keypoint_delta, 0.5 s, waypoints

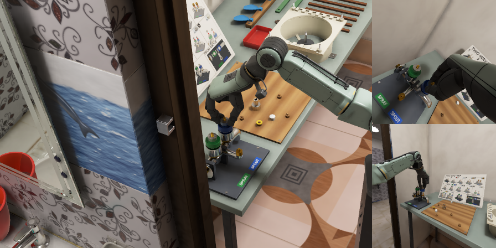R -16 1202 1287, -5 100 0, -97 -4 24, 14, tips 28 38 149, 25 75 151, 10 68 148, -13 50 70. Camera 1347, -7 68 73, 99 10 0

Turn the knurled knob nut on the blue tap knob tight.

R499500492481499502518500513t498549474i501469486m497484491r500501497
